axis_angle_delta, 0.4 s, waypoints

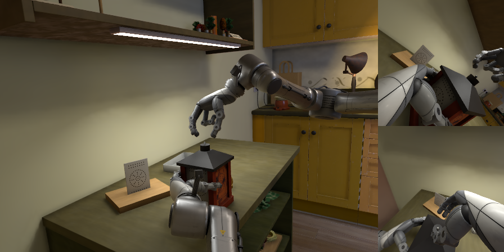R 672 -21 236, -4 45 -89, 100 8 0, 46, tips 14 20 134, 26 82 135, 7 82 135, -11 43 71. L 664 21 102, 5 -99 -13, -100 -5 0, 104, tips 9 9 132, 25 -118 130, 7 -114 134, -11 -115 131. Base. Camera 205 597 409, 64 -75 -19, -77 -64 -6

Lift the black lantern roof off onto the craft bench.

right position: 0.0 0.0 -0.8; rotation: -0.69 -0.21 0.70 1.0; gripper: 3.7; thumb: 0.1 0.5 0.0; index: 0.0 -0.4 0.0; middle: 0.0 -0.5 0.0; ring: 0.0 0.0 -0.1
left position: 0.0 0.0 0.0; rotation: 0.62 0.78 0.06 0.6; gripper: 9.4; thumb: -0.4 -1.3 0.1; index: 0.0 1.0 0.4; middle: -0.1 0.3 0.0; ring: 0.1 0.6 0.2
base: 0.0 0.1 0.0
